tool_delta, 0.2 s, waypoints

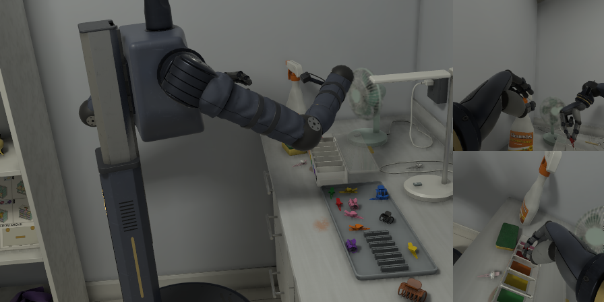R 240 644 1671, -27 96 0, 3 1 100, 0, tips 16 40 124, 16 57 126, 6 44 67, -10 42 59, -22 41 54. L 28 522 1759, 98 13 -16, -20 86 -48, 15, tips 15 -32 124, 21 -62 125, 4 -62 125, -13 -62 121, -28 -64 109. Base. Camera 753, -3 39 92, 100 8 0

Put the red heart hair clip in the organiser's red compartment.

R482510497500504499500t501507498i501492497m500500499r500501499l500500499 L500500500500500500501t501500500m500500500l500500500 B500500500
